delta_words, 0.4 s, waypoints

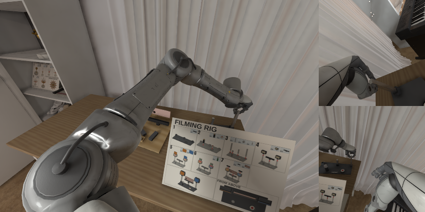R 528 266 206, -26 95 13, 56 4 83, 104, tips 9 -10 133, 25 112 135, 7 113 135, -11 113 131. L 475 435 594, 8 96 28, -99 10 -8, 3, tips 16 -37 134, 20 -62 136, 7 -48 68, -11 -46 60. Base. Head 46 33. Camera 586, 0 55 84, 100 0 0

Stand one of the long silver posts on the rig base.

R up 1 L left 2 up 17 away 1 tipaway 0 open 3t500502500i501497500m500500500r500501501 B500500500
